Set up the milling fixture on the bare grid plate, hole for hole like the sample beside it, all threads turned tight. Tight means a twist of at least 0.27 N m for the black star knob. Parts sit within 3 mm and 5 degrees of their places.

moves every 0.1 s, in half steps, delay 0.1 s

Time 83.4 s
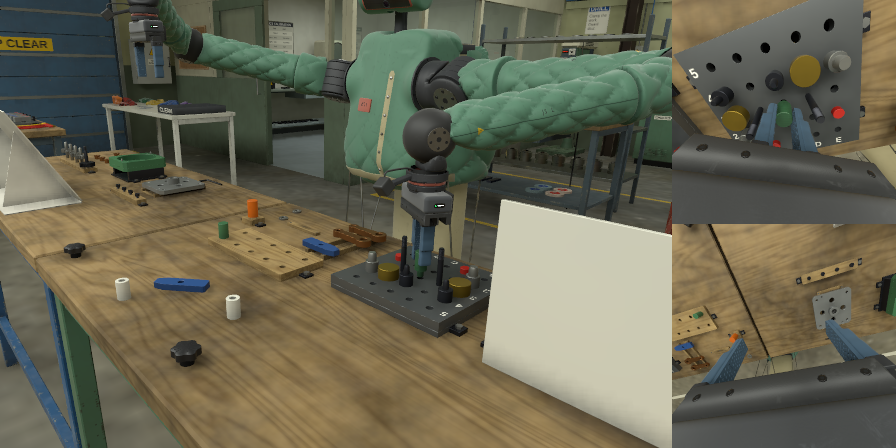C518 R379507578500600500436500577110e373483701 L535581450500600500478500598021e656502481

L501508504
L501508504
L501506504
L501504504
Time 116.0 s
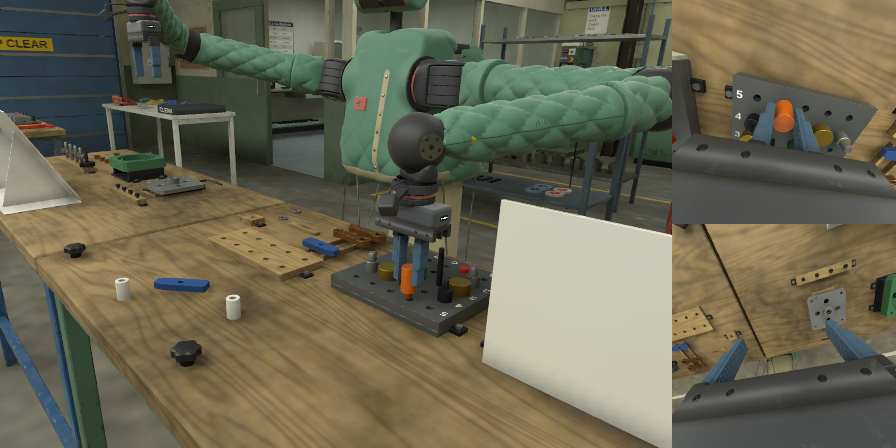C518 R376507582500600500436500577110e370483705 L526581429499600499432500573025e643511478

L500498500500500500500
L501498502
hold
L503498505
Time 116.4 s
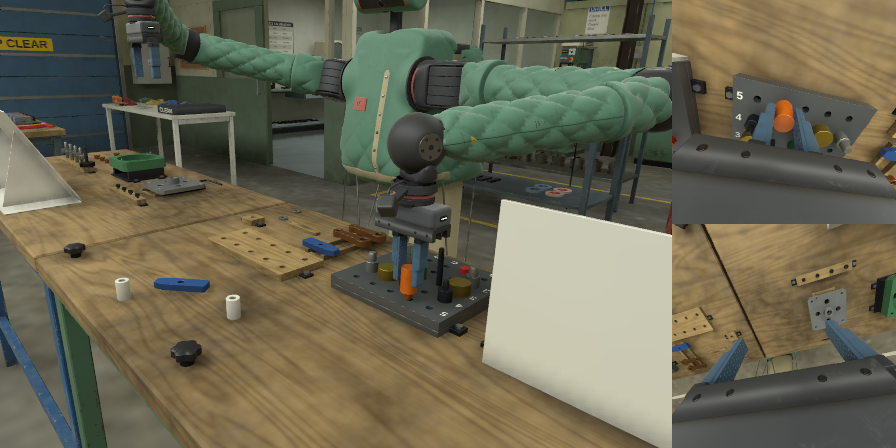C518 R376508581500600500436500577110e370483705 L526581429499600500432500573025e643511479

hold
hold
hold
L501496502
L503494503
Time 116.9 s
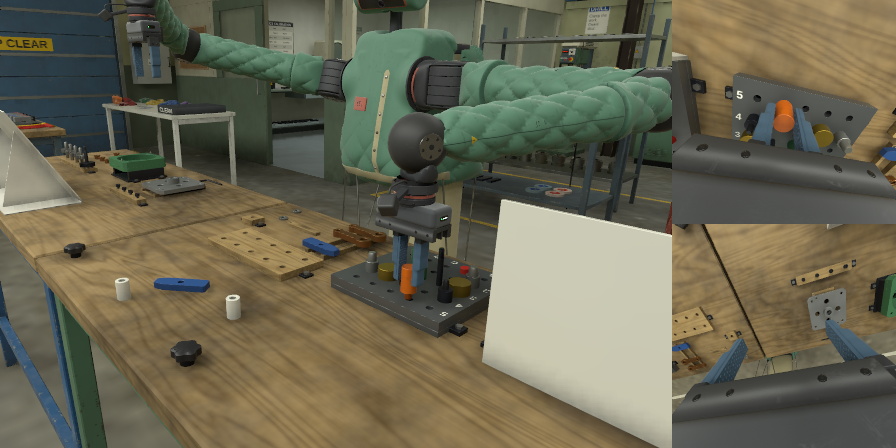C518 R376507582500600500436500577110e370483705 L526581429499600499432500573025e644511479

L503498503
L503502503
L501506504
L501510504
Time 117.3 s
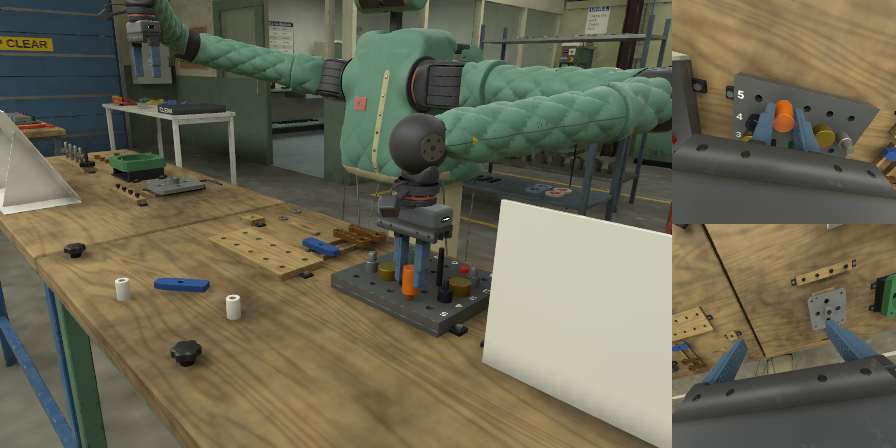C518 R376507582500600500436500577110e370483705 L527581429499600499432500573025e644511479

L501514504
L501520504
hold
hold
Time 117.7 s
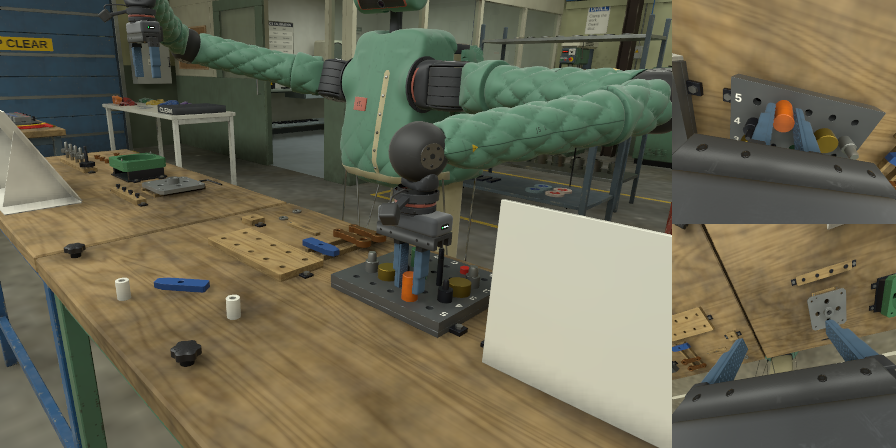C518 R376507582500600500436500577110e370483705 L527584429499600499432500573025e644512479

L500496506
hold
L501494504500500500500
hold
hold
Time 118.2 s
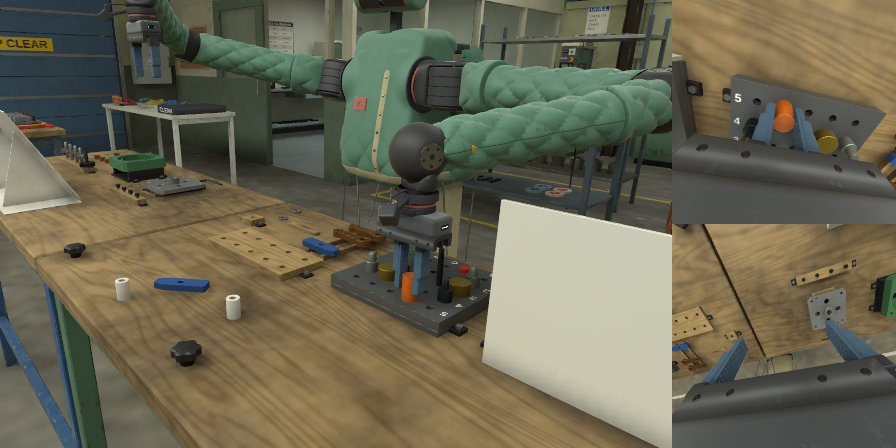C518 R376507582500600500436500577110e370483705 L527584429499600499432500573025e644512479

hold
hold
L501494502500500500500
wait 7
L501496502500500500510
L501496502500500500507
hold
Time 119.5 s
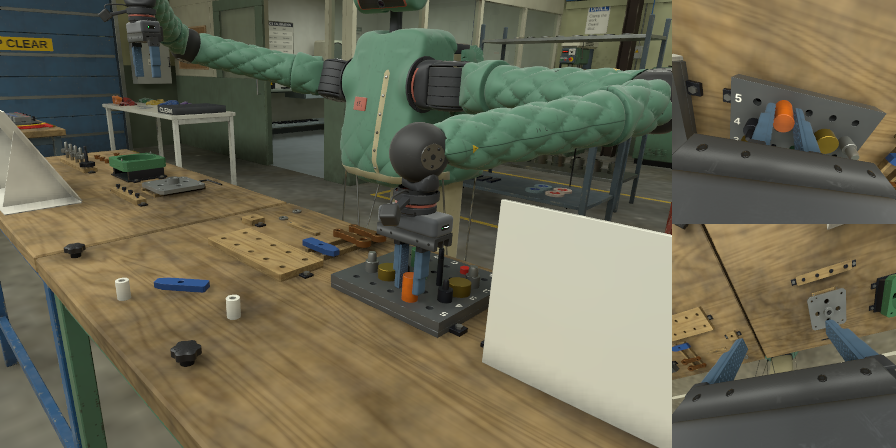C518 R376507582500600500436500577110e370483705 L527584429499600499432500573035e644512479

hold
L499494504
L499484504502500499500
L498470506
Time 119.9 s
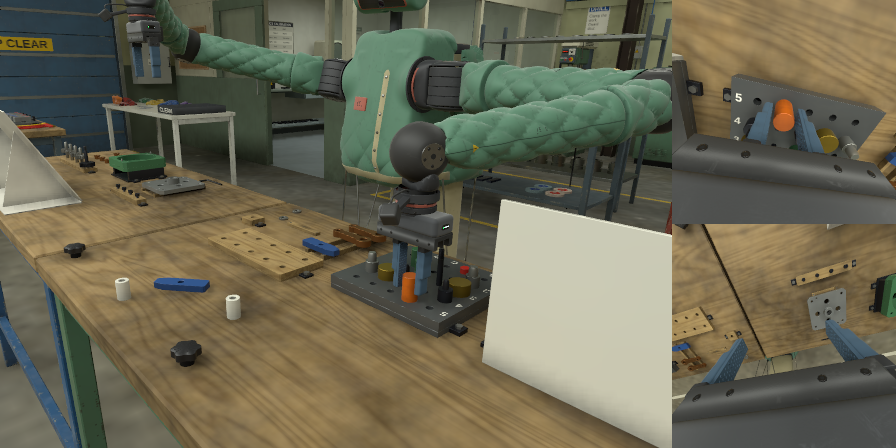C518 R376507582500600500436500577110e370483705 L527583429499600499432500573032e644512479

L499448504
L495432505
L477436502
L454454502500500500504
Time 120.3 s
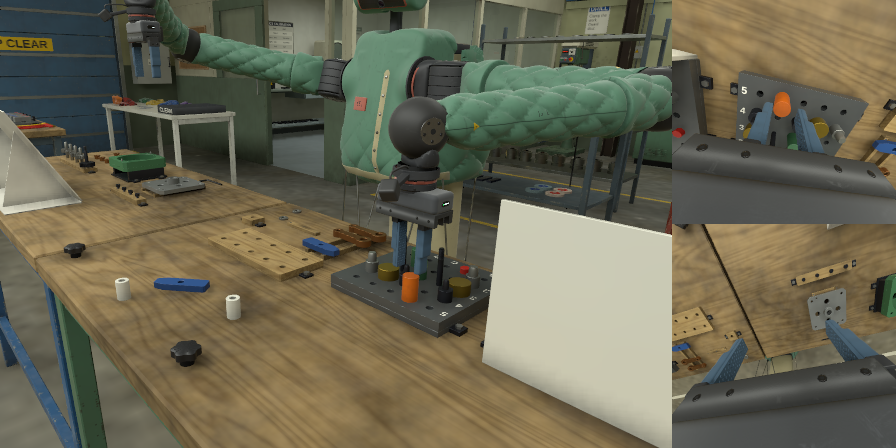C518 R376507582500600500436500577110e370483705 L525572429499600500432500573032e643510478

L423480502
L401498500
Re498502485 L390508501e387494458
L388510500e382496461
